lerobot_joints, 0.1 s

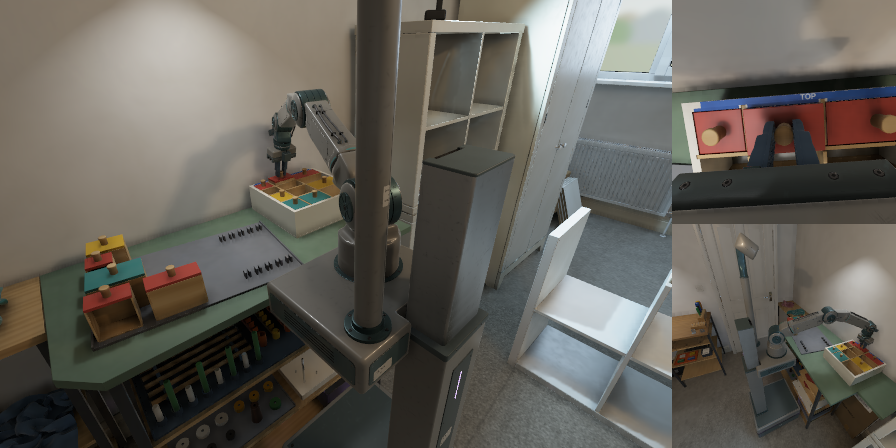R joints 19 62 -2 50 7 54 -21, 768 -231 140, 25 -1 -97, -3 -100 0, 19. Torso joints 611. Base. Camera -382 501 617, 65 -59 -48, -68 -74 -2
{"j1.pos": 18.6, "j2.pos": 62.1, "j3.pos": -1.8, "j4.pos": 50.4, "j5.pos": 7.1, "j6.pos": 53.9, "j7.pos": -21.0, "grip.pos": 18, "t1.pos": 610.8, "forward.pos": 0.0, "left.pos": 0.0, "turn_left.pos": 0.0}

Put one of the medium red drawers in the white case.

{"j1.pos": 18.5, "j2.pos": 63.0, "j3.pos": -1.8, "j4.pos": 50.9, "j5.pos": 7.1, "j6.pos": 52.5, "j7.pos": -21.1, "grip.pos": 0, "t1.pos": 610.9, "forward.pos": 0.0, "left.pos": 0.0, "turn_left.pos": 0.0}
